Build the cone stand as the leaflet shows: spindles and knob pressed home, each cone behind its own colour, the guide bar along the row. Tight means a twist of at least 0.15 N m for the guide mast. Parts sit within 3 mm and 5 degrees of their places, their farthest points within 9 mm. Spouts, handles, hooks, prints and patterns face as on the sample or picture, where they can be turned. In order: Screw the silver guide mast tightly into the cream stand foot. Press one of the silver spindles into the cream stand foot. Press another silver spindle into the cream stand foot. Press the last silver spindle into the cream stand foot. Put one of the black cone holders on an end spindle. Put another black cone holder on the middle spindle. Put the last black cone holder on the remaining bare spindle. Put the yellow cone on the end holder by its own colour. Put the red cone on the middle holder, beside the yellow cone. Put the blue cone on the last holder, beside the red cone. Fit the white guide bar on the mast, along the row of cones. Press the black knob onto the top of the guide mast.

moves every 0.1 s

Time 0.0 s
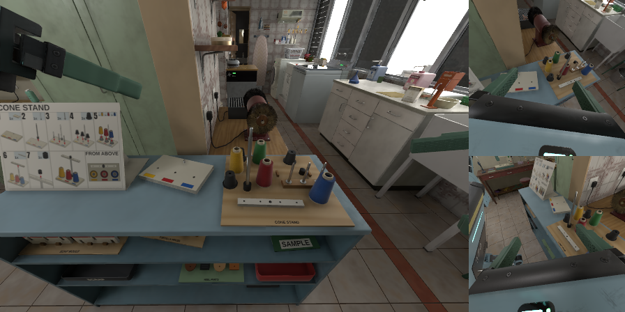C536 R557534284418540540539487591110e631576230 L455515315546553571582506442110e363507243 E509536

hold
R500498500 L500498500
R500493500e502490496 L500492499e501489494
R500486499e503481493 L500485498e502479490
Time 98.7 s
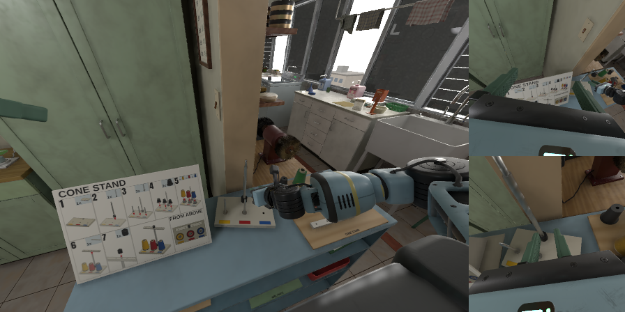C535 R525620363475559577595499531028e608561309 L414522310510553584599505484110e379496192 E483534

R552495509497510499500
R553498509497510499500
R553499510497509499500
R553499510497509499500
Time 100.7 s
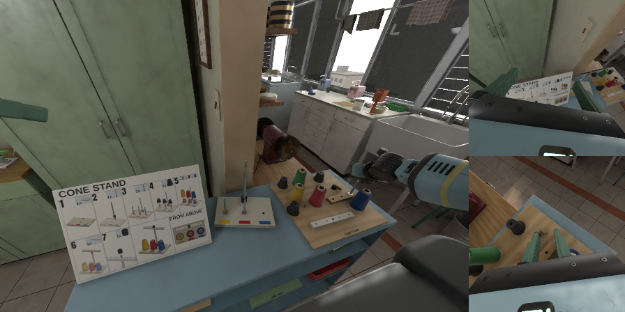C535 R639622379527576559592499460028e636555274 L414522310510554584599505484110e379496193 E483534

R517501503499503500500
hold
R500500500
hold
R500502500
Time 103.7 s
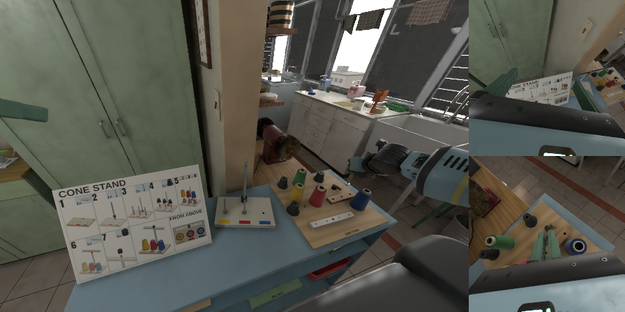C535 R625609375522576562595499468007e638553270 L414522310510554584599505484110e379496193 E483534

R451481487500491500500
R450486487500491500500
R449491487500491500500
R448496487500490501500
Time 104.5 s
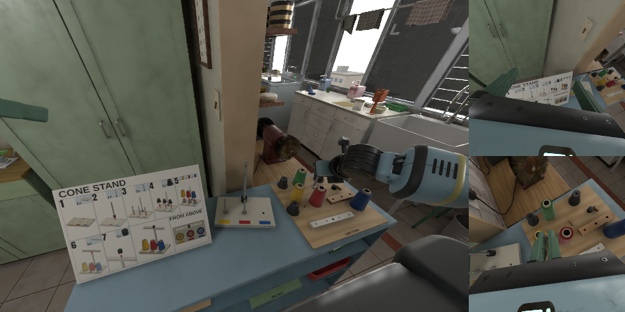C535 R579603364504576565600499495007e635554278 L414522310510554584599505484110e379496193 E483534

R448509489500490500500e485500526
R449510490500490500500
R449515489500490500500
R449518491500491501500
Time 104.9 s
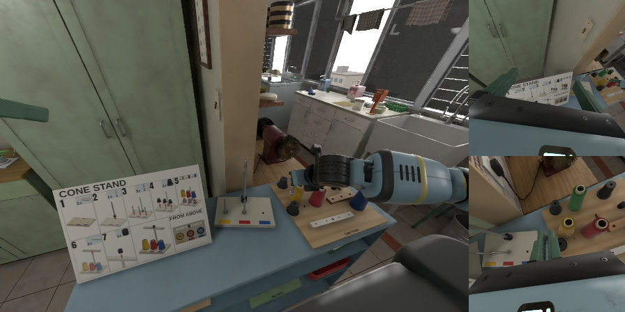C535 R556608360494576565599499511007e627555290 L414523310510554584599505484110e379496193 E483534

R450520492500491501500
R454523493500491500500
R462525494500492500500e476510523
R472527496500494500500
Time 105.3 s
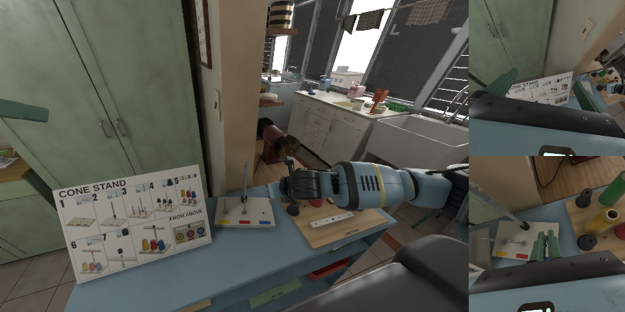C535 R536618357485576564597499524007e617560302 L414522310510554584599505484110e379496193 E483534

R483527498
R492524499
R498514499500499501500
R500504499
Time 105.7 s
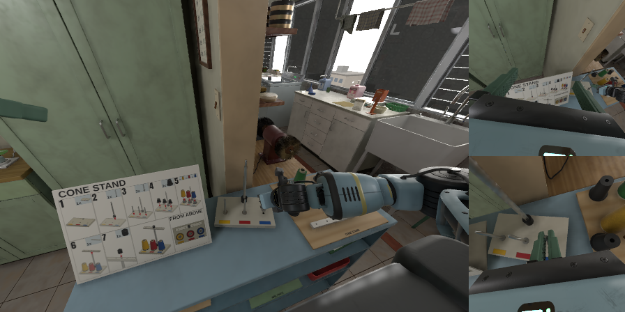C535 R531628357483575563596499527007e613565305 L414522310510554584599505484110e379496192 E483534

hold
R500500500
hold
R500502499500500499500
R501503498
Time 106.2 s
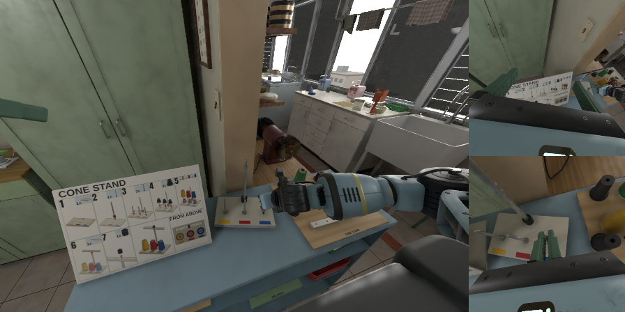C535 R531628356483575563596499527007e613565305 L414522310510554584599505484110e379496192 E483534

R501502498
hold
hold
hold
R500502500501500500500
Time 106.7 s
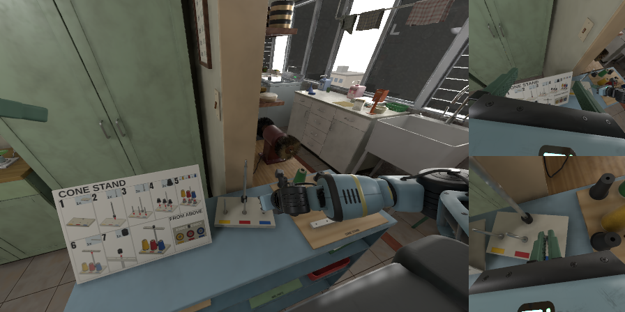C535 R532629356483576563596499527007e613565305 L414522310510554584599505484110e379496192 E483534

R500505500
R500506500
R500506500
R500507500
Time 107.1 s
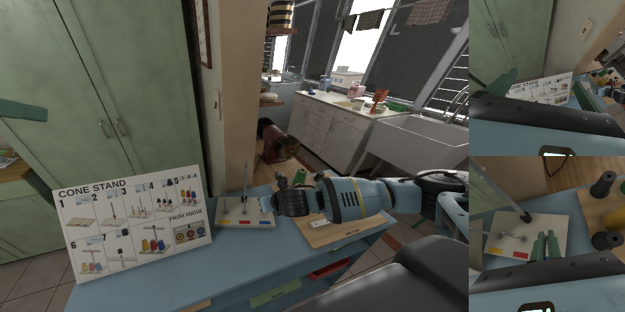C535 R532631356483575564596498527007e612566305 L414522310510554584599505484110e379496192 E483534

R500508500
R500505500
hold
hold
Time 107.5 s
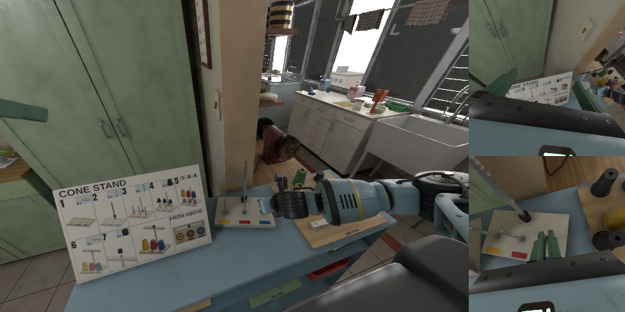C535 R532633356483575564596498527007e612567305 L414522310510554584599505484110e379496193 E483534

hold
R500507499499500500500
R501511499498501500500
R502515498497501499500
R502519498495500499500
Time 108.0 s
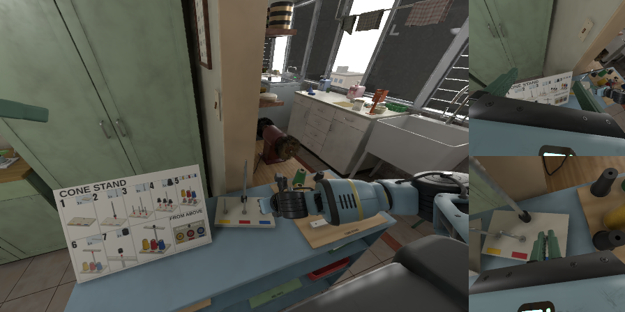C535 R532633357484575565596498526007e612568306 L414522310510553584599505484110e379496193 E483534

R503523497494500499500
R504526496495500498500
R504526496494500498500
hold
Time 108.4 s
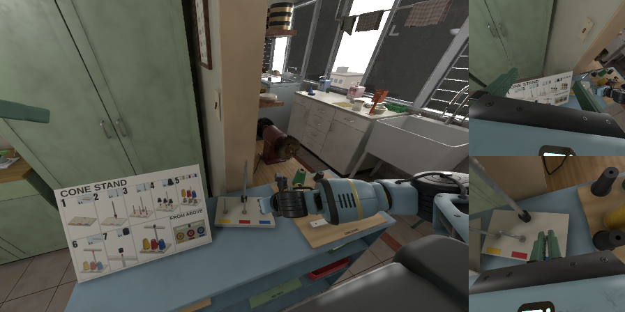C535 R532633357483575564596499527007e612568306 L414523311510554584599505484110e379496194 E483534

hold
hold
R503519497496500499500
R502512498497500499500
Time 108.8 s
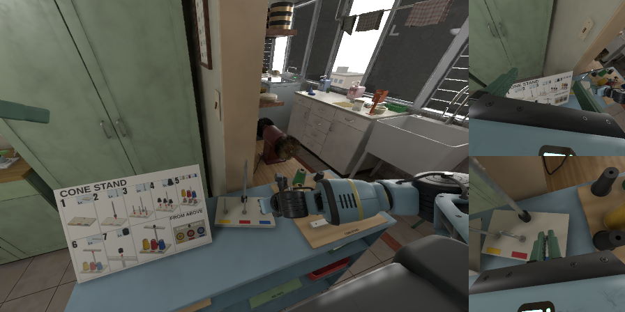C535 R532633357483575564596499527007e612568306 L414523311510554584599505484110e379496194 E483534

R501504499499500499500
R500498500500500500500
R500497500
hold
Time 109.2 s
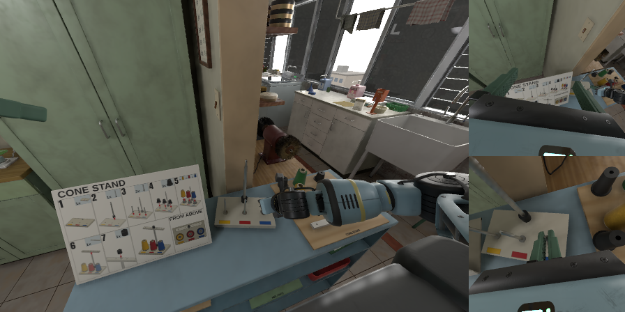C535 R532633355483575564596499527007e612567304 L414522310510554584599505484110e379496192 E483534

hold
hold
R500498500
R500500500500500500517
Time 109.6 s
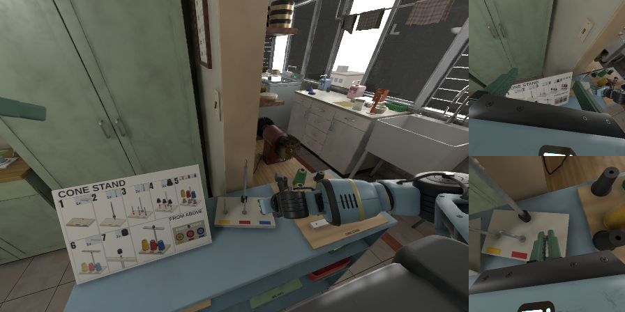C535 R532633356483575564596499527007e612567305 L414522310510553584599505484110e379496192 E483534

hold
hold
hold
R500503499500500500500
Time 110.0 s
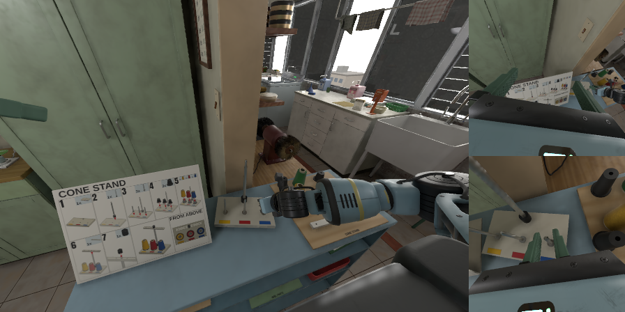C535 R532633356483575564596499527024e612567305 L414522310510553584599505484110e379496192 E483534

hold
hold
hold
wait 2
R500502500
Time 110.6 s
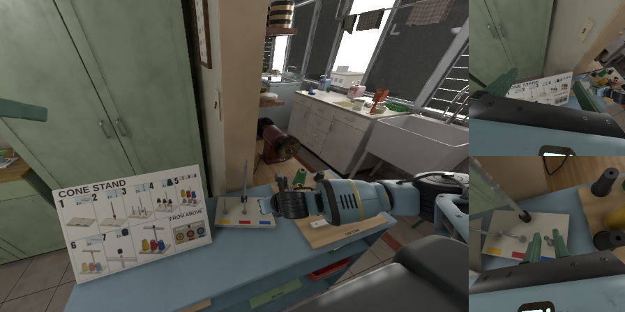C535 R532633356483575564596499527024e612568305 L414522310510553584599505484110e379496192 E483534

hold
hold
hold
R500484500
R500469500500500500534
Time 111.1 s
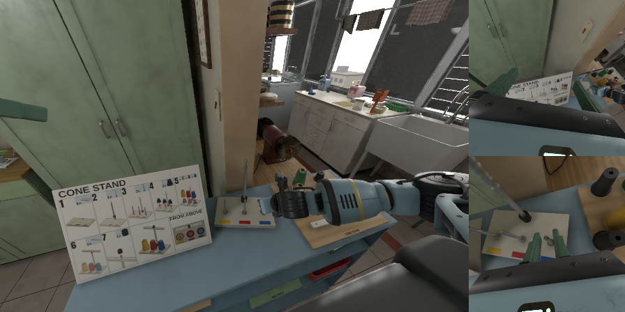C535 R532631356483575564596499527024e612567305 L414522310510554584599505484110e379496192 E483534

R502467501501501500500
R506475501501503500500e506487497
R515486504503505501500e509491493
R525496506504508501500
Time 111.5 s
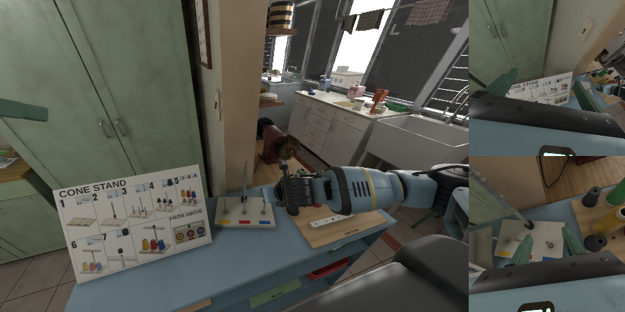C535 R535619357485573567597499523058e616562303 L414522310510553584599505484110e379496193 E483534

R537509507505512501500
R545516509507515501500
R548523509508516501500
R547526508508516500500
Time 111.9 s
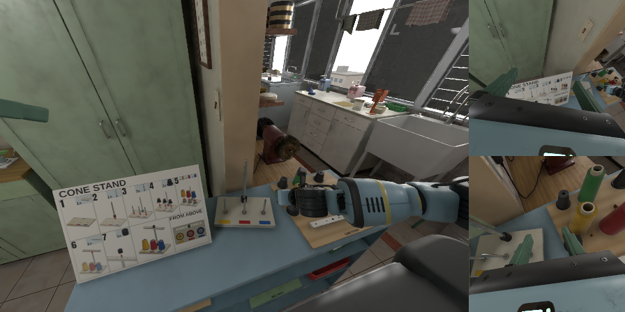C535 R550624360497567574600499505058e622564296 L414523310510554584599505484110e379496193 E483534

R540526506507514500500
R529521504505511500500
R516511502503506499500
hold
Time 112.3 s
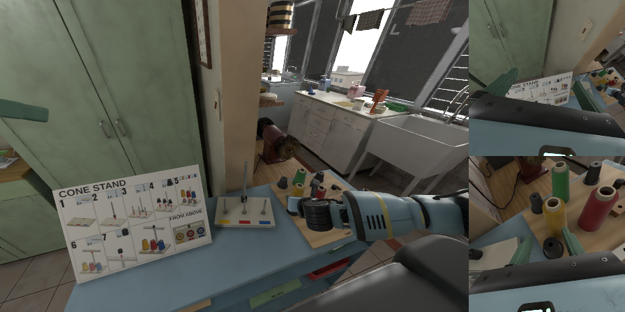C535 R566634362512559580599499486058e624568293 L414522310510554584599505484110e379496193 E483534

R500501500500500500500
hold
hold
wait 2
R500499500
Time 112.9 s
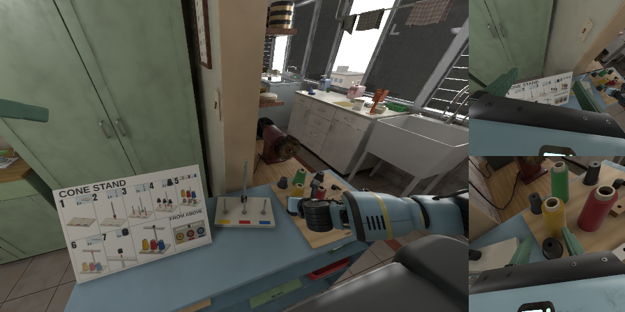C535 R566634362512559580599499486058e624568293 L414523310510554584599505484110e379496193 E483534

hold
R500499500
hold
hold
hold
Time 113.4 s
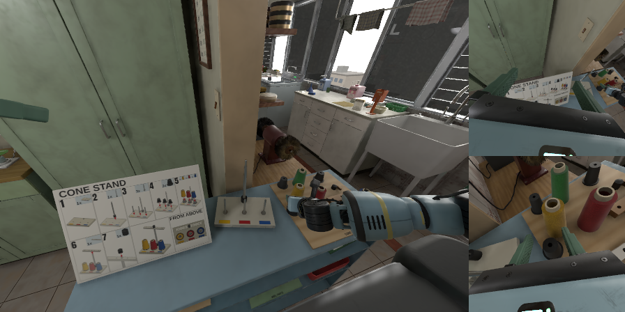C535 R566634362512559580599499486058e624568293 L414523310510554584599505484110e379496193 E483534

R500511500
R500521500
R500524500
R500521500e494506506
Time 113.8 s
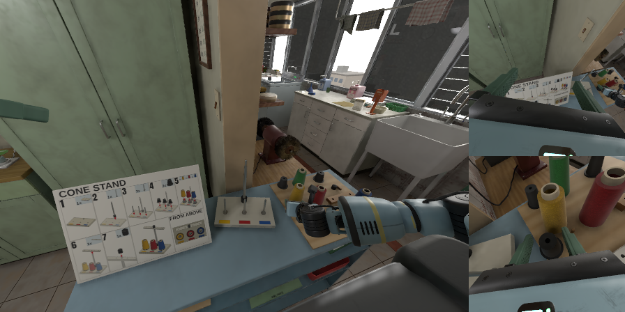C535 R566641362512559580599499486058e622571294 L414523310510554584599505484110e379496193 E483534

R500512499
hold
R500500500
hold
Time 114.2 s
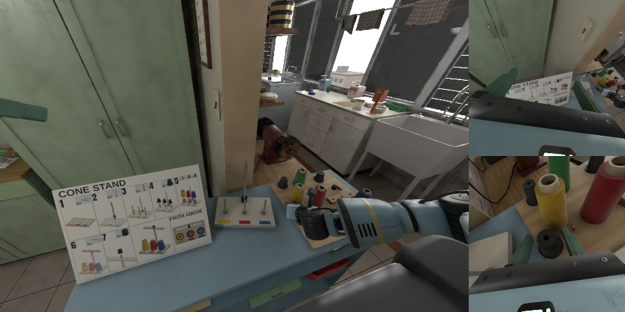C535 R567644362512559580599499486058e621571295 L414522310510553584599505484110e379496192 E483534

R500500500499500500497
hold
R500500500500500500497
hold
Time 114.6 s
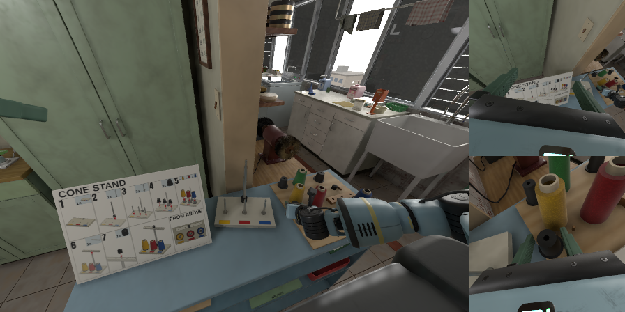C535 R566644362512560579599499486052e621571295 L414522310510554584599505484110e379496192 E483534

R500500500500500500497
R500500500
R500500500500500500497
hold
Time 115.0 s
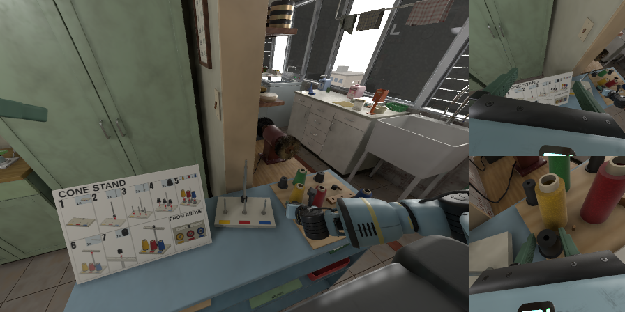C535 R566644361512560579599499486046e621571295 L414522310510554584599505484110e379496192 E483534

R500500500500500500497
hold
R500500500500500500497
hold
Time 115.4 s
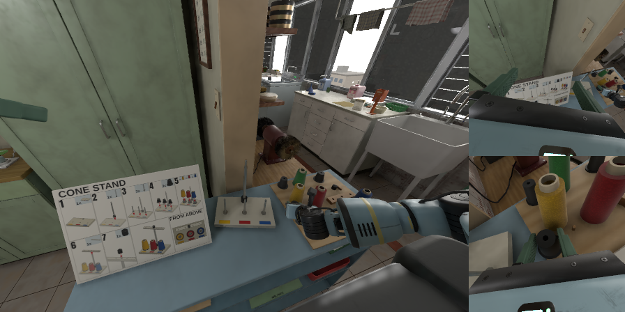C535 R566644362512560579599499486040e621571295 L414522310510554584599505484110e379496192 E483534

R500500500500500500497
hold
R500500500500500500497
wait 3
R498486499
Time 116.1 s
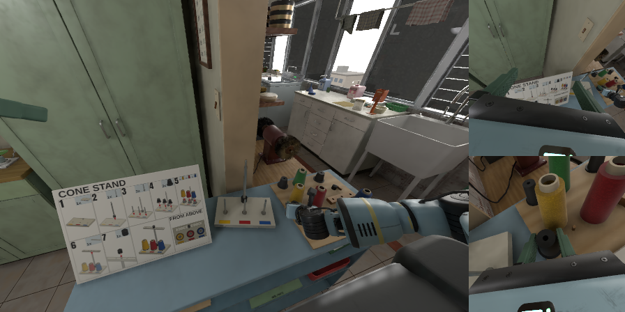C535 R566643361512560579599499486037e621571295 L414522310510554584599505484110e379496192 E483534

R495472497500499500500
R487465494500496500500
R479464491499494500500
R470462492499492500500
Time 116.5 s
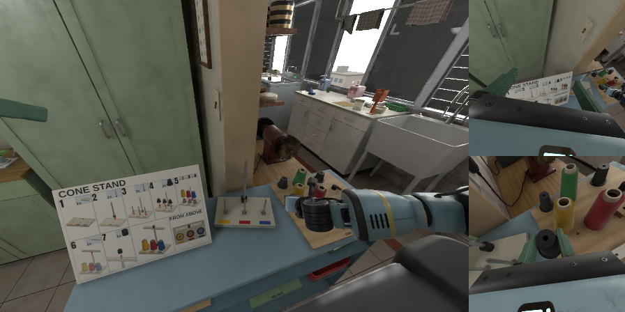C535 R559628359507561579600499492037e624566293 L414522310510553584599505484110e379496193 E483534

R463463494500490500500
R457467497500488500500
R454472498500487500500e484493518
R451477499501487500500e479493522
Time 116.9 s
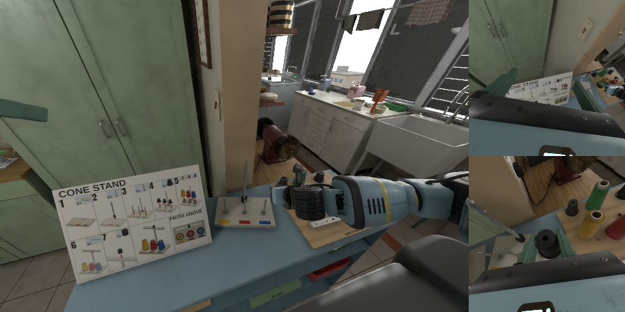C535 R543615358494561579600499508037e619563299 L414522310510554584599505484110e379496193 E483534

R448482500501486500500
R447486500500486500500
R446488500500487500500
R446492500500487500500
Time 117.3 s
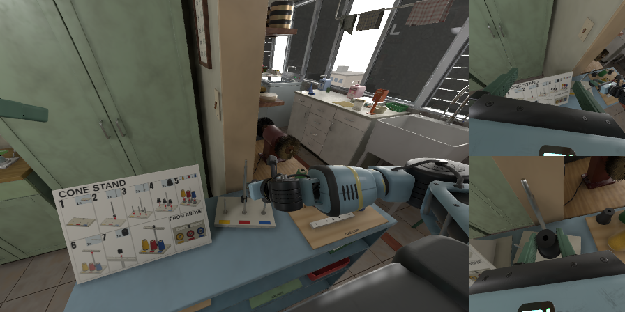C535 R516608358476560576595499531037e607562310 L414522310510554584599505484110e379496193 E483534

R446495500500486501500
R448500500500487501500
R452505500500488500500
R463510500500490500500
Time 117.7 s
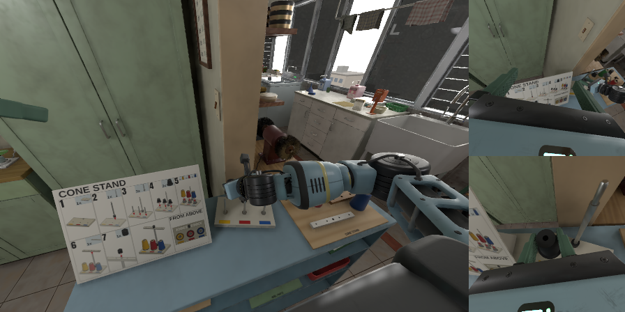C535 R496609359464560571589499546037e592564318 L414522310510554584599505484110e379496193 E483534

R475515500500494500500
R487520499500497500500
R495521499500498500500
R499514500
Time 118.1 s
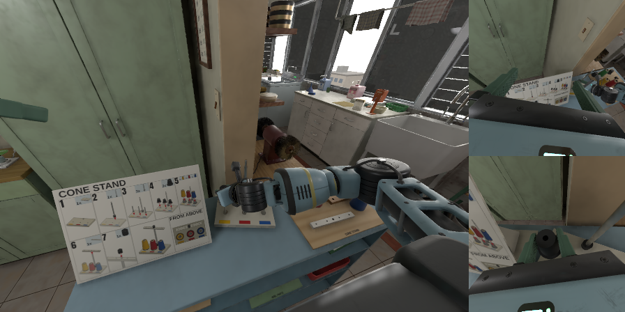C535 R489617359459561568585499552037e587568319 L414522310510554584599505484110e379496193 E483534

hold
hold
hold
R501504500e500499500
R501507500501500501500e500501500
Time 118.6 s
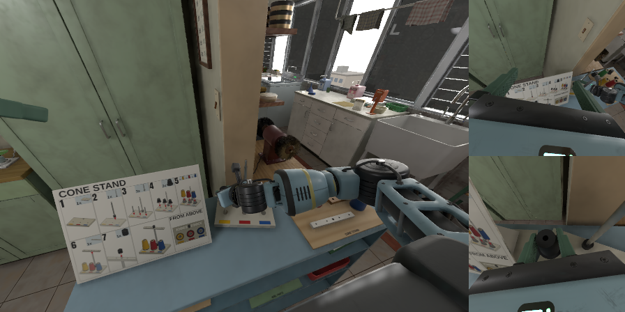C535 R489619359459561568585499552037e587569319 L414522310510553584599505484110e379496193 E483534

R500508500e500504499
R500509500500500500500
R500513500
R500521500
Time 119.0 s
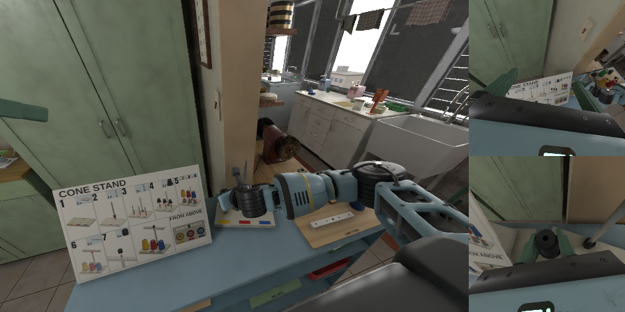C535 R489623359459560569585499552037e587571319 L414522310510553584599505484110e379496193 E483534

R500524500
R500525500
R500526500
R500525500
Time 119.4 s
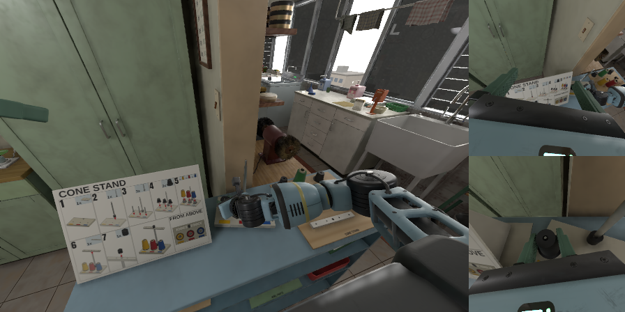C535 R489634359458560568585499553037e585577317 L414522310510554584599505484110e379496193 E483534

R500520500
R500514500
R500507500
hold
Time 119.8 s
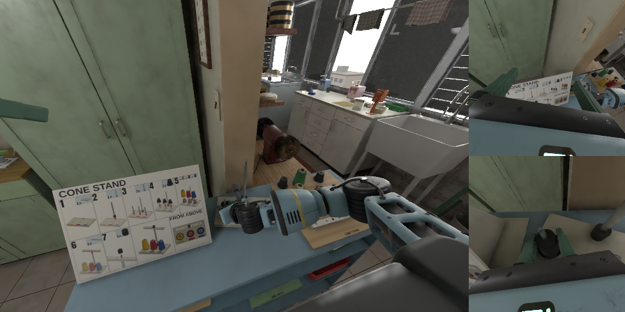C535 R489641359458560569585499553037e584581316 L414522310510554584599505484110e379496193 E483534

hold
R500501499500500500517
hold
hold
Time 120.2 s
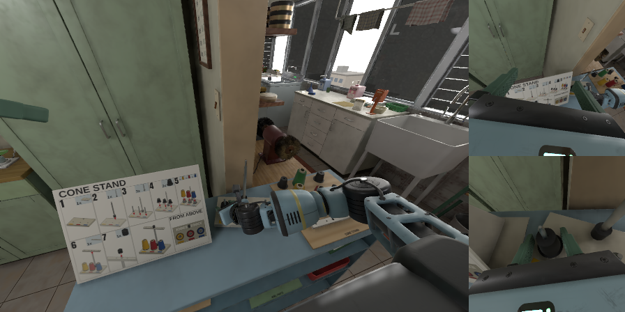C535 R489641359458560569585499553054e584581316 L414523310510554584599505484110e379496193 E483534

R500499501
hold
hold
hold
R500485500
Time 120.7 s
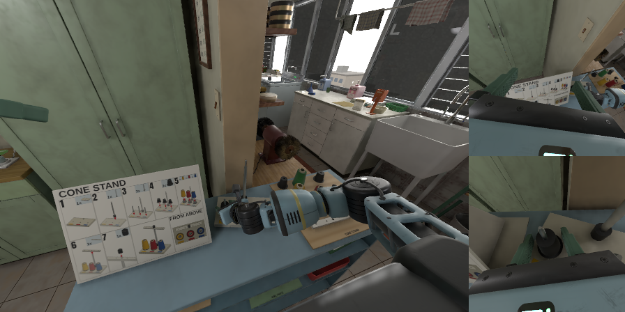C535 R489640359458560569585499553054e584581316 L414522310510554584599505484110e379496193 E483534

R501470499500500500504
R506464498500501500500
R513467497500502500500
R521471499500503500500
